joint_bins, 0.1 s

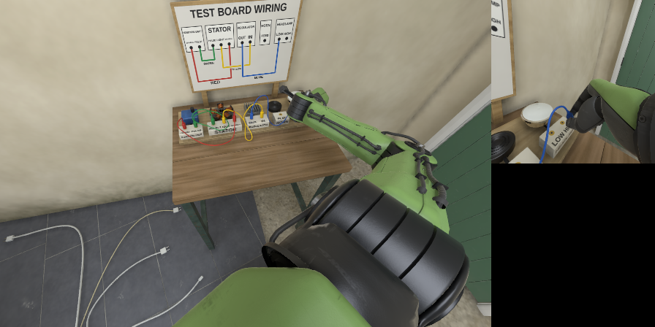R joints -4 63 97 -81 117, 453 -636 121, 43 -38 -82, -16 -93 34, 0, tips 15 37 124, 16 59 126, 7 45 63, -10 43 56. Torso joints 637. Base. Camera 107 -46 613, 46 -37 -81, -63 -78 0

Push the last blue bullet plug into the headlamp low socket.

133 124 122 133 140 0 128 129 127 128 127 127 128 128 128 128 128 128 128 128 128 128
